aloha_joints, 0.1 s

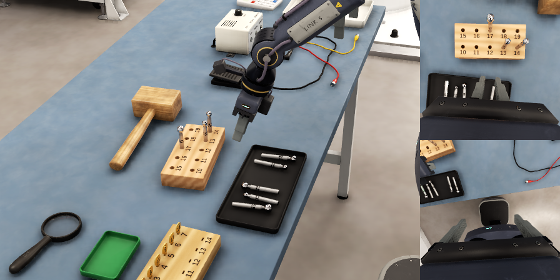R joints -32 29 20 83 -22 86 56, 375 38 291, 0 0 -100, 0 -100 0, 110. L joints -29 39 -46 98 11 33 -9, 541 273 97, 29 6 -96, 13 -99 -3, 22. Torso joints 527. Camera 60 1336 872, 38 -73 -56, -90 -44 -5
[-0.508, 0.672, -0.809, 1.710, 0.183, 0.575, -0.154, 0.20, -0.558, 0.508, 0.357, 1.449, -0.387, 1.505, 0.980, 1.00, 0.527]

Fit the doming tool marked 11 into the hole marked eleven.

[-0.432, 0.689, -0.799, 1.606, 0.157, 0.804, -0.201, 0.20, -0.558, 0.508, 0.357, 1.448, -0.387, 1.505, 0.980, 1.00, 0.527]
